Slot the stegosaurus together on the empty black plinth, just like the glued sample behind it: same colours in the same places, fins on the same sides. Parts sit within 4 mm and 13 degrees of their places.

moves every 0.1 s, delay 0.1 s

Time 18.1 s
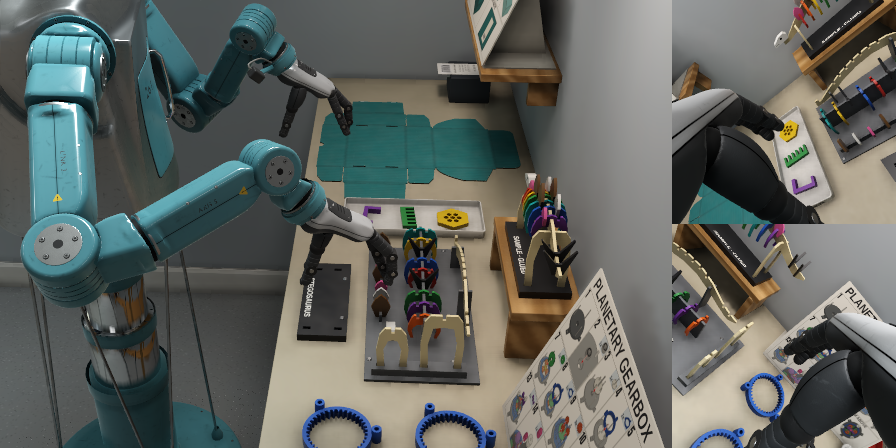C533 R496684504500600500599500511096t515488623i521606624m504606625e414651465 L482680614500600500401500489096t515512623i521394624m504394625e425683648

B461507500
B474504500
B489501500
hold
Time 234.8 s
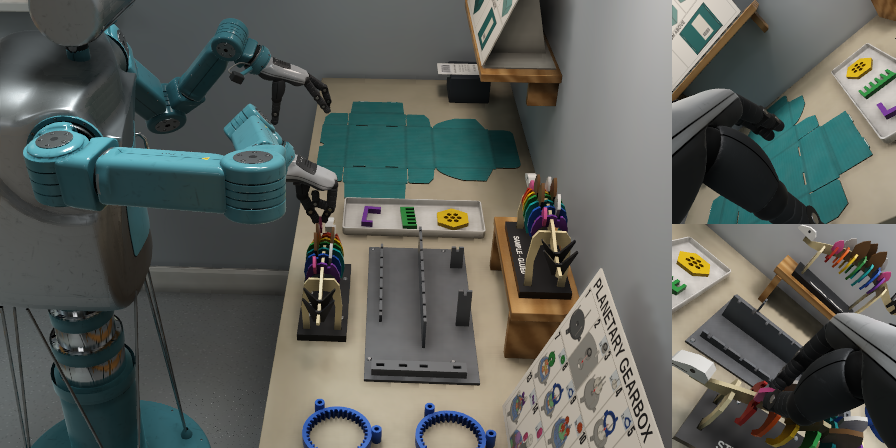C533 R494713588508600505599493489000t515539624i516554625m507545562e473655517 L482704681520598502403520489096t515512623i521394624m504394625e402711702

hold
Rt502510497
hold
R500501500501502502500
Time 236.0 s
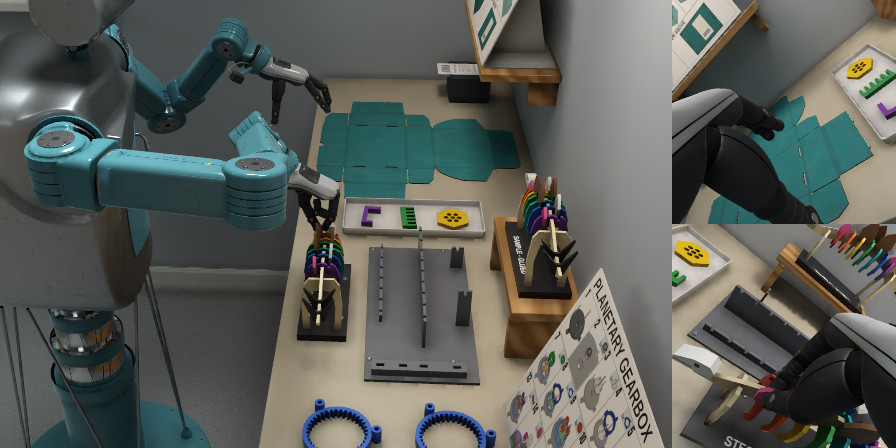C533 R495717588505600506599496485000t515539624i516554625m507545562e473658517 L482704681520598502403520489096t515512623i521394624m504394625e402711702

hold
hold
Rt501507498i501494498
Rt500502499i500498499
Rt500499500i500501500
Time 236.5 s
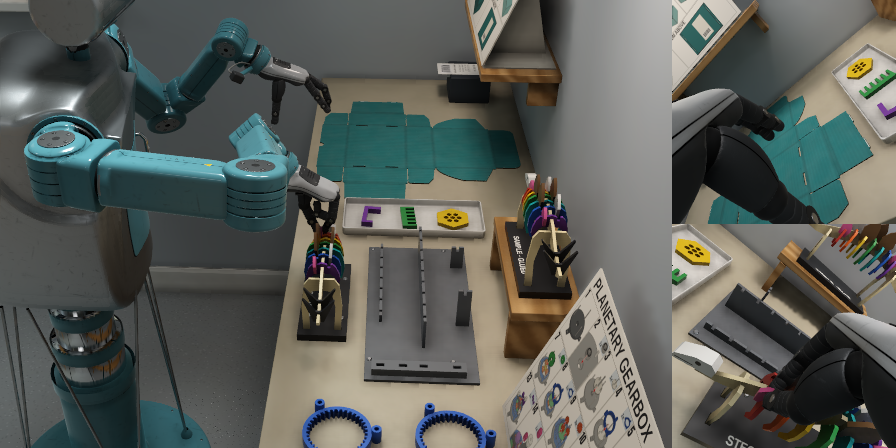C533 R495718588505600506599496485000t515538624i516554625m507545562e473658517 L482704681520598502403520489096t515512623i521394624m504394625e402711702

Rt500499500i500501500
Rt500498500i500502500
Rt500498500i499503500
Rt500497500i499503500
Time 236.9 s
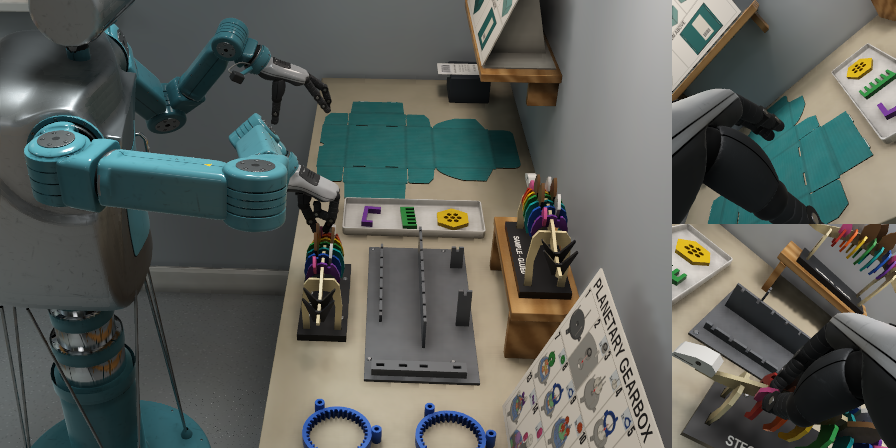C533 R495718588505600506599496485000t515536624i516556625m507545562e473658517 L482704681520598502403520489096t515512623i521394624m504394625e402711702

Ri499503500
Ri499503500
hold
R500498500i500503500
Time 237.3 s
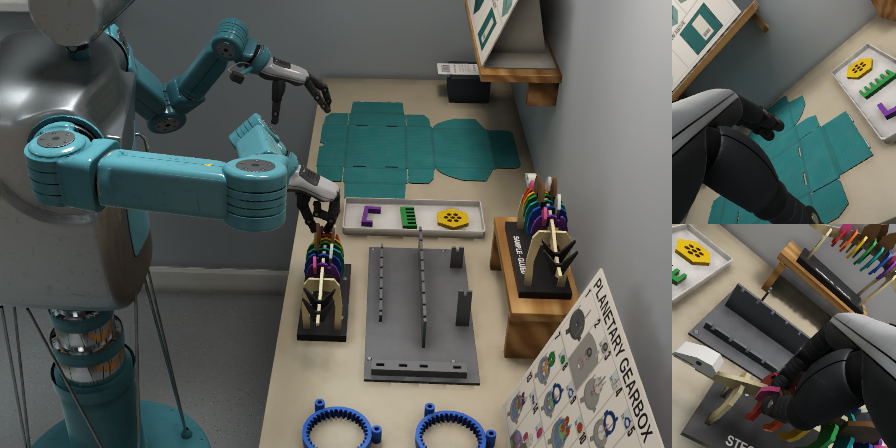C533 R495718588505600506599496485002t515534624i516558625m507545562e473658517 L482704681520598502403520489096t515512623i521394624m504394625e402711702

R500491500
R500480499i500501500m500499505
R499467495m500499504
R498459490500499500500t500496500i499504500m500499507e496474487
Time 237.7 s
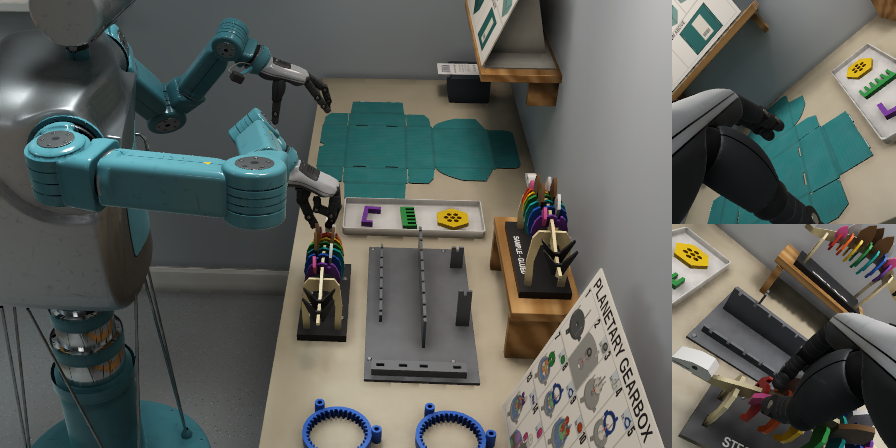C533 R494712588505600506599496485003t515534624i516561625m507544565e472654515 L482704681520598502403520489096t515512623i521394624m504394625e402711702

R497463483499494500500t500490500i499509500
R496473476498489500500t500491500
R495481466498485501500m500500502
R494484459499483501500m500500502
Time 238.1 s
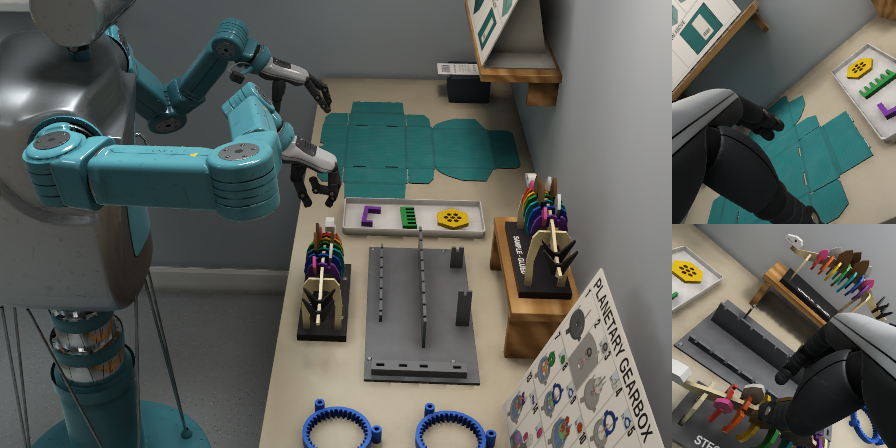C533 R493697578504600505600496499016t515525624i515569625m507543570e467647502 L482704681520598502403520489096t515512623i521394624m504394625e402711702

R493485455499482501500m500500502
R492486453498482501500m499500502
R492486453498482500500m499500502e453500448
R492486453498482500500
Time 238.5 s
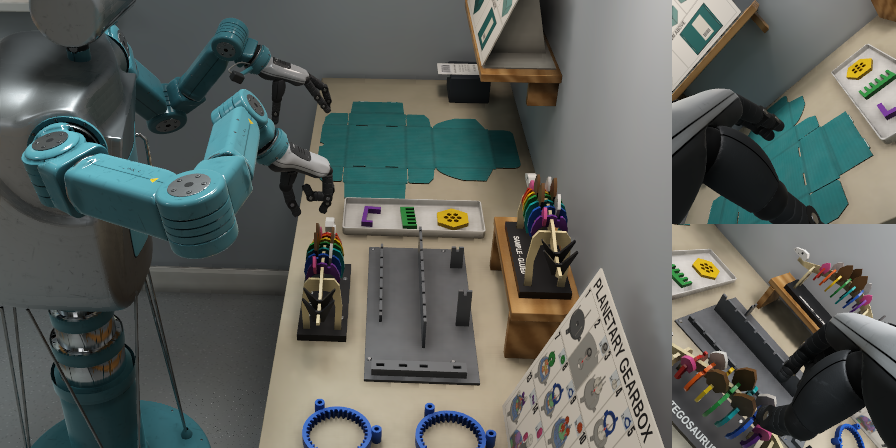C533 R489691558502600504597497525017t515524624i515570625m506543573e449647478 L482704681520598502403520489096t515512623i521394624m504394625e402711702

R493486453498482501500
R493487452498482501500m500501501
R493486453498482501500
R493487457498483501500
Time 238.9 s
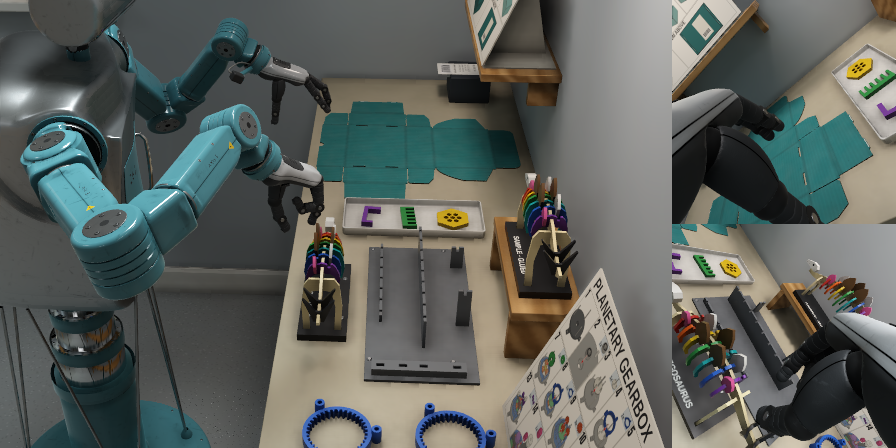C533 R486686541501600502589498546017t515524624i515570625m506543574e427651463 L482704681520598502403520489096t515512623i521394624m504394625e402711702

R495492468498487500500
R497497480498492500500
R499500491
hold
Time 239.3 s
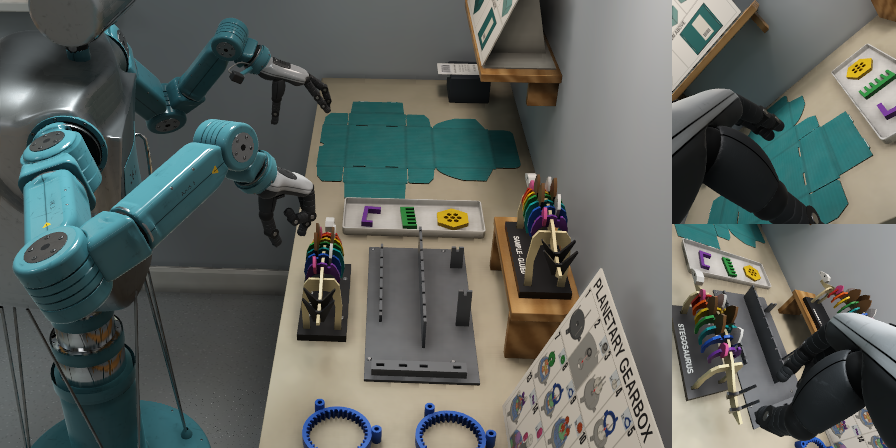C533 R483683529500600500580500560017t515524624i515570625m506544574e419653460 L482704681520598502403520489096t515512623i521394624m504394625e402711702

hold
hold
hold
hold
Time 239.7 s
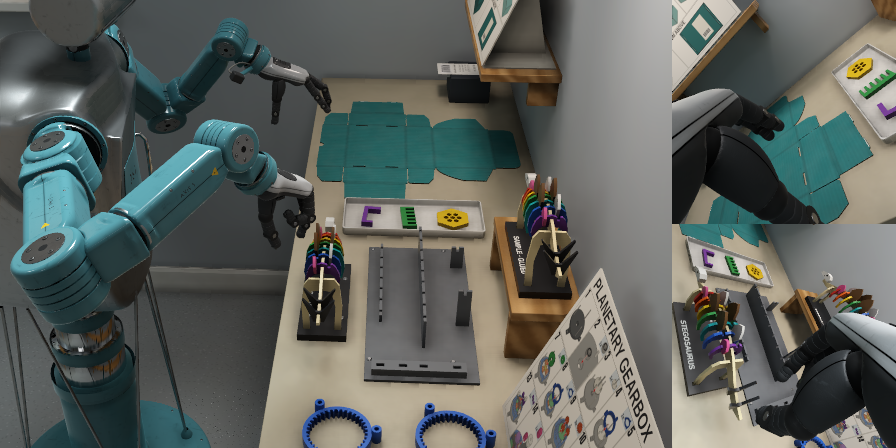C533 R483683529500600500580500560017t515524624i515570625m506544574e419653460 L482704681520598502403520489096t515512623i521394624m504394625e402711702

hold
hold
hold
hold
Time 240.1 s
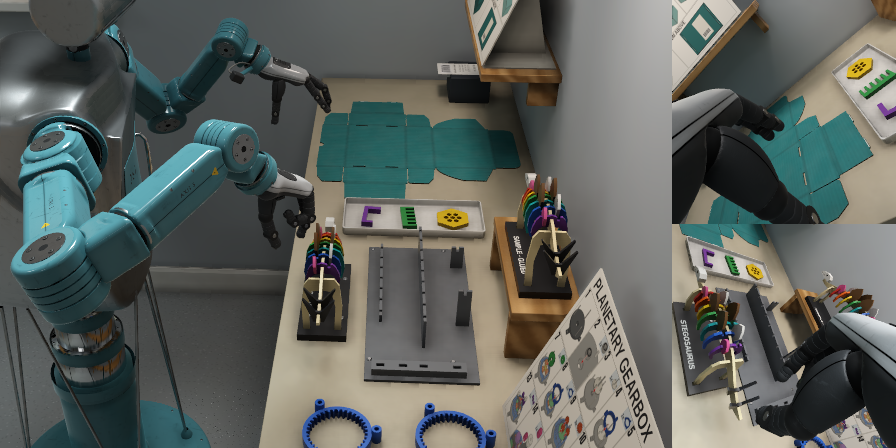C533 R483683529500600500580500560017t515524624i515570625m506544574e419653460 L482704681520598502403520489096t515512623i521394624m504394625e402711702

done
